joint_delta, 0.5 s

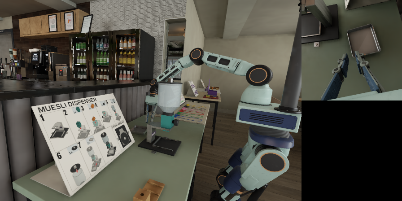R joints 10 68 17 65 15 60 -118, 616 124 69, -15 47 -87, 96 30 -1, 22. Torso joints 391. Base. Camera 82 965 383, 52 -83 -17, -84 -54 5

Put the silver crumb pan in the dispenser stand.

R498514506507505476497500 B500500500
